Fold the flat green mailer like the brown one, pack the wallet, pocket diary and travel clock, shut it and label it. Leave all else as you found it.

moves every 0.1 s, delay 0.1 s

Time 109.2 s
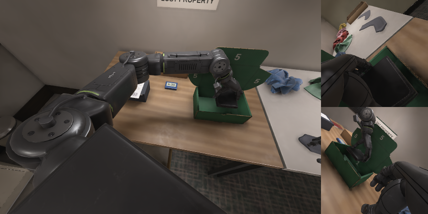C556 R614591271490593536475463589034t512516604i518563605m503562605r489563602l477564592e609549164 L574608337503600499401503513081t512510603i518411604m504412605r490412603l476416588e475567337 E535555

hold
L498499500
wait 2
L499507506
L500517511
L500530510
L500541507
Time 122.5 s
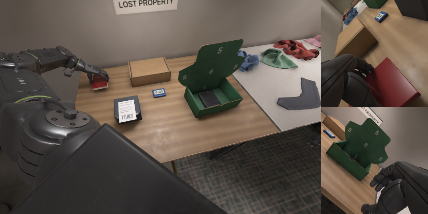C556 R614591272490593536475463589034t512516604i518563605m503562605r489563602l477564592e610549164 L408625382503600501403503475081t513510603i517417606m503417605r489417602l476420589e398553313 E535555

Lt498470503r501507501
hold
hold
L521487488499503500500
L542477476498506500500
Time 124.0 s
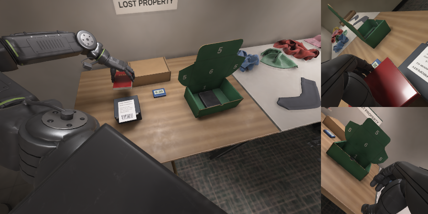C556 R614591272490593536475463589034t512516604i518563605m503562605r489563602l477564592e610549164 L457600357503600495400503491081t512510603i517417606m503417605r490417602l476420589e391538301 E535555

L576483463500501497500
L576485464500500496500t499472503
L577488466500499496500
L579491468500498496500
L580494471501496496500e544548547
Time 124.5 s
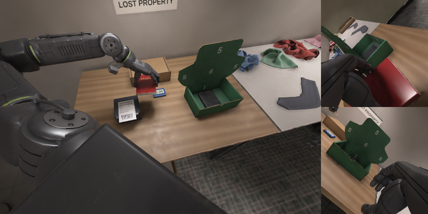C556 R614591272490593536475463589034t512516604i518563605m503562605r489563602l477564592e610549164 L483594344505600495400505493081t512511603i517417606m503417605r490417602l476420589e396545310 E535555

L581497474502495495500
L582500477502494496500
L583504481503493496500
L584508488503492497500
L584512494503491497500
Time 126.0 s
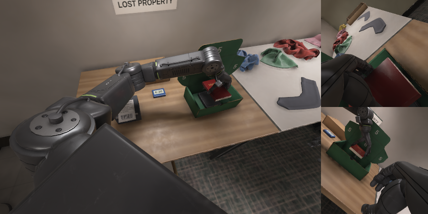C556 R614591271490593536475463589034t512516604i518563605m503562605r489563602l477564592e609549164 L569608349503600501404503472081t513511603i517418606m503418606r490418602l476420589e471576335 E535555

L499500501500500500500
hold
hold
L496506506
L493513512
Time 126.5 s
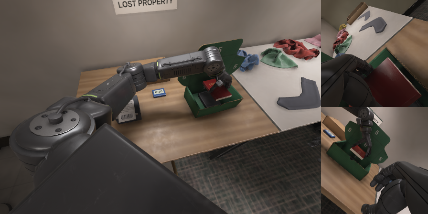C556 R614591271490593536475463589034t512516604i518563605m503562605r489563602l477564592e609549164 L570608349503600501404503472081t513511603i517418606m503418606r490418602l476420589e472576335 E535555

L492524512
L494532509t499474504i500516502
L496539504
L498541501
L499535500
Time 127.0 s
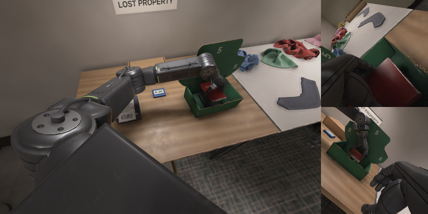C556 R614591271490593536475463589034t512516604i518563605m503562605r489563602l477564592e609549164 L568618353503600501404503472081t513511603i517418606m503418606r490418602l476420589e470580334 E535555

L499527500t499481504i500512502m500507500r500504501l501501501
L498516500t499494502i500504501m500502500r500501500l500500501
Lt500501500i500499500m500499500r500499500l500499500
Lm500498500r500498500l500498499
Lt500501499i500498500m500498500r500498500l500497499
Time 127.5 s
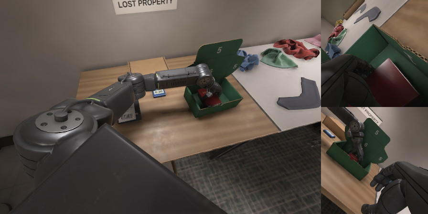C556 R614591271490593536475463589034t512516604i518563605m503562605r489563602l477564592e609549164 L568628353503600501404503472081t512513602i517417606m503418606r490418603l477420590e470585332 E535555

Lt500502499i500498500m500497500r500497500l500497498
Lt500505496i500494497m500493498r500493499l500494497
Lt500504497i500492496m500491497r500490497l499494497
Lt500501499l499493496
L499499499t500498501m500496498l500495497
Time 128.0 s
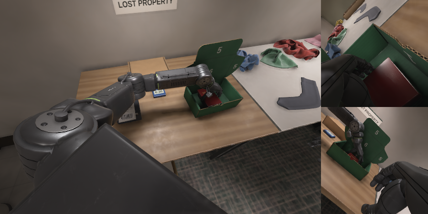C556 R614591271490593536475463589034t512516604i518563605m503562605r489563602l477564592e609549164 L568628353503600501404503472081t513518599i517410603m503410604r490410602l477414587e470585332 E535555

Lm500498499
Li500499500l500497497
hold
Ll500498498
hold
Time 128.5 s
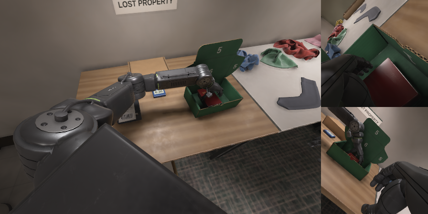C556 R614591271490593536475463589034t512516604i518563605m503562605r489563602l477564592e609549164 L568628353503600501404503472081t513516600i518406602m503406603r490405600l477410584e470585332 E535555

Ll499498499
hold
hold
Ll500499499
Ll500499499
L498500501
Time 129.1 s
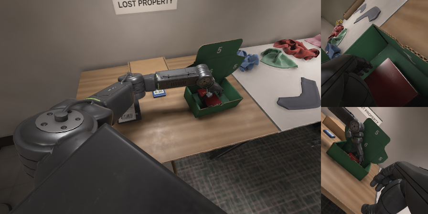C556 R614591271490593536475463589034t512516604i518563605m503562605r489563602l477564592e609549164 L568628353503600501404503472081t513516600i517406602m503406603r490405600l477409583e470585332 E535555

hold
hold
hold
hold
L498476499
L497455498
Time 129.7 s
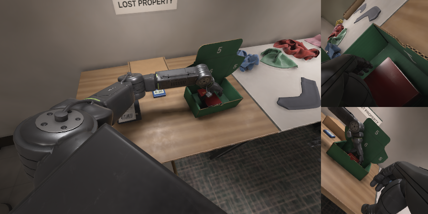C556 R614591271490593536475463589034t512516604i518563605m503562605r489563602l477564592e609549164 L568628353503600501404503472081t513516600i517406602m503406603r490405600l477409584e470585332 E535555

L490443494e491476512
L479447488501499500500
L461459478
L444470470502499500500
L430479466502500499500
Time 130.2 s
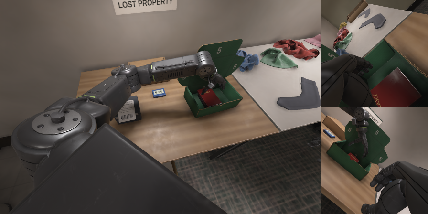C556 R614591271490593536475463589034t512516604i518563605m503562605r489563602l477564592e609549164 L562611350504600502404504471081t513516600i517406602m503405603r490405600l477409583e464578336 E535555

L423485467
L419490470500501499500
L417494475499501499500
L415499484498501498500
L415502494i500501500l500500499
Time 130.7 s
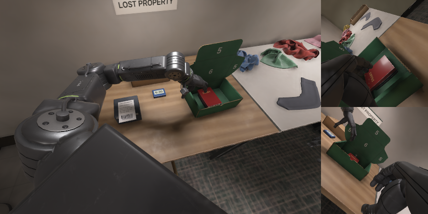C556 R614591271490593536475463589034t512516604i518563605m503562605r489563602l477564592e609549164 L534605339506600505405507471081t513516600i517406602m503405603r490405600l477408583e435575334 E535555

L419507510497500499500t500499500l500498499
L426512526
L441517546497499501500l499497498
L458519562498498503500
L477519569499498504500l499499500
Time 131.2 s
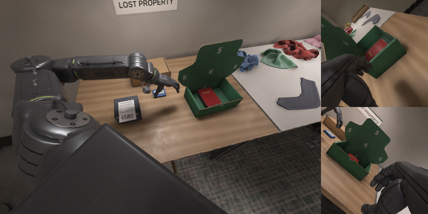C555 R614591272490593536475463589034t512516604i518563605m503562605r489563602l477564592e610549165 L504608344508600501405508471081t513515600i517407602m503405603r490405600l477408583e406560321 E535555

L491517565500498504500
L498511545l500501501
L500505524
L499502509501499501500
hold
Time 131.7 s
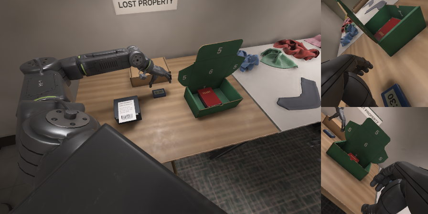C556 R614591271490593536475463589034t512516604i518563605m503562605r489563602l477564592e610549164 L498614365504600500405504469081t513514600i517407602m503405603r490405600l476407582e410564323 E535555

hold
hold
hold
L500499499
L498508498500501500500
L493525498500503500500e499502499
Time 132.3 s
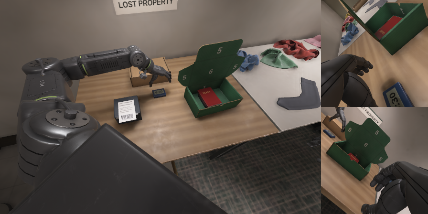C556 R614591271490593536475463589034t512516604i518563605m503562605r489563602l477564592e610549164 L498614366503600501405503469081t513514600i517407602m503405603r490405600l476408583e410564323 E535555

L491539497500505500500
L492545498
L495542498
L497535498
L499525498
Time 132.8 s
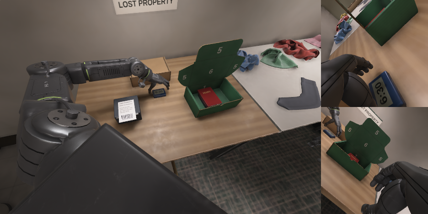C556 R614591271490593536475463589034t512516604i518563605m503562605r489563602l477564592e610549164 L496629366503600500404503473081t513514600i517407602m503405603r490405600l476408583e411567323 E535555

L499514499
hold
hold
Lt500497502i500503502m500505502r500505503l500507504
L500500499
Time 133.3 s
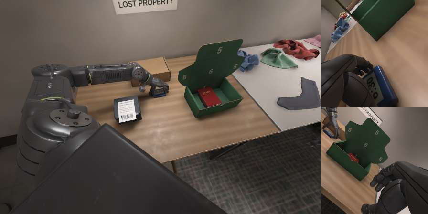C556 R614591271490593536475463589034t512516604i518563605m503562605r489563602l477564592e610549164 L496634366503600500404503473081t513514600i517407602m503406603r490405600l476408583e412569323 E535555

Li500504502m500504502r500505502
Lt500497502i500505502m500503501r500506500l500500501
Lm500503501
Lt500497501m500505500r500505500
Lt500496501i500504500m500506500r500505500
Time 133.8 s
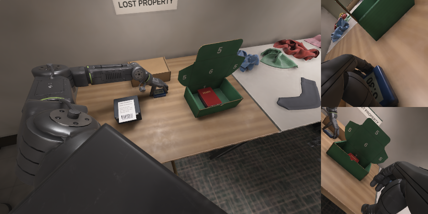C556 R614591271490593536475463589034t512516604i518563605m503562605r489563602l477564592e610549164 L496634366503600501404503473081t513510603i517413605m503412605r490415602l476414586e412569323 E535555

Li500506500m500505500r500505500l500501501
Lt500494501i500506500m500506500r500505500
Lt500493500i500506500m500506500r500505500
Lt500498500i500506500m500505500r500501500l501503502
Lt499493502i500504501m500501501r500501500l501506503
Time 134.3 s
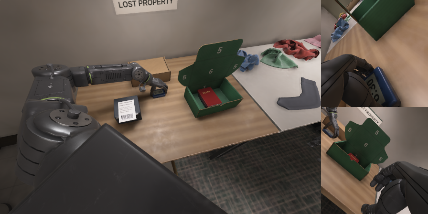C556 R614591271490593536475463589034t512516604i518563605m503562605r489563602l477564592e610549164 L496634366503600500404503473073t513506604i517420605m503420605r490420602l476414587e412569323 E535555

Lt500480502i500508501m500504500r500503500l501509504
Lt501467501i500514501m500506500r500504500l500507503
L499497499t501465499i500517500m500509499r500505501
L499493499t500467499i500518500m500510499r500506501
L499486499t500468499
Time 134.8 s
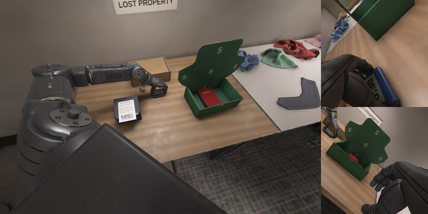C556 R614591271490593536475463589034t512516604i518563605m503562605r489563602l477564592e610549164 L496634366503600500404503473070t514503605i517421605m503420605r489420602l477424591e412569323 E535555

L500478500
L500472500r501505500
L500468499
L499472499
L499482499
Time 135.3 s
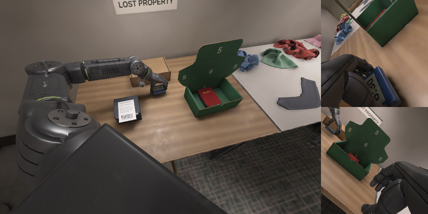C556 R614591271490593536475463589034t512516604i518563605m503562605r489563602l477564592e610549164 L496624366503600501404503473070t514503605i517421605m503420605r490420602l477424591e410566323 E535555

hold
hold
hold
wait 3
L500499499t499468499r500506501
hold
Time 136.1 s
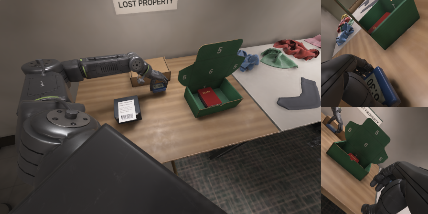C556 R614591271490593536475463589034t512516604i518563605m503562605r489563602l477564592e610549164 L496621366503600500404503473070t514503605i517421605m503420605r490420602l477424591e409565323 E535555

hold
B501498502
Lt499468499m501510500r501505500 B503491510
B505481521
B509472531
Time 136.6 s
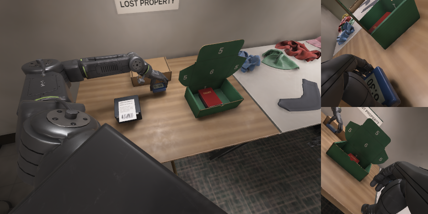C556 R615591271491593536475463589034t512516604i518563605m503562605r489563602l477564592e611549164 L496622366504600500404504473070t513503605i517421605m503420605r489420602l477424591e411565323 E535555

B512463540
B515456549
B517449557
B519444562
B521440567
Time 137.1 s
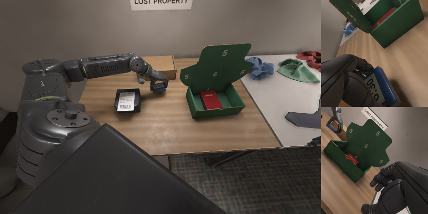C556 R614591272490593536475463589034t512516604i518563605m503562605r489563602l477564592e606549163 L496621366504600500404503473070t513503605i518421605m504420605r490420602l477424591e410565326 E535555

B523438570
B523437571
B522438570
B521440568
B520443564
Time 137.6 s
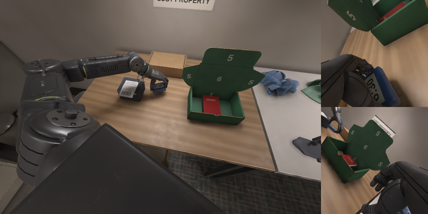C555 R614591272490593536475463589034t512516604i518563605m503562605r489563602l477564592e605549163 L496621366503600501404503473070t513503605i518421605m504420605r490420602l477424591e409565326 E535555

B518447559
L499500500 B516453552
B513461544
B510469534
B507478524
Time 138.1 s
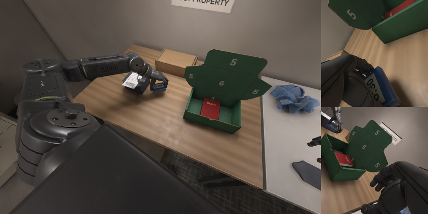C555 R614591272490593536475463589034t512516604i518563605m503562605r489563602l477564592e606549164 L496621366503600501404503473070t513503605i518421605m504420605r490420602l477424591e408565325 E535555

B504487514
hold
Lt501469499i499519500
hold
hold
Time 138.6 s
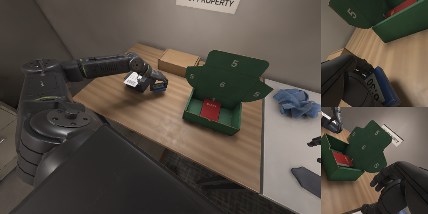C556 R614591271490593536475463589034t512516604i518563605m503562605r489563602l477564592e610549164 L496621366503600501404503473070t513503605i517421605m504420605r490420602l477424591e410565323 E535555

hold
L516490484500501501500
L531481470499503501500
L544475459499504501500
L550473455500505500500
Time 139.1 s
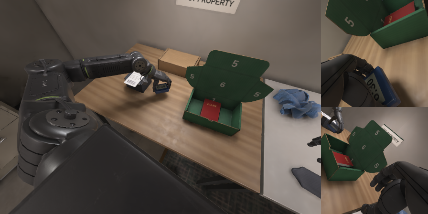C556 R614591271490593536475463589034t512516604i518563605m503562605r489563602l477564592e610549164 L500619362503600500403503474070t513503605i517421605m504420605r490420602l477424591e411565324 E535555

L553473455500505499500
L555475457500506498500
L558478459501506497500
L561482462501505497500
L564487465501504497500e559519517
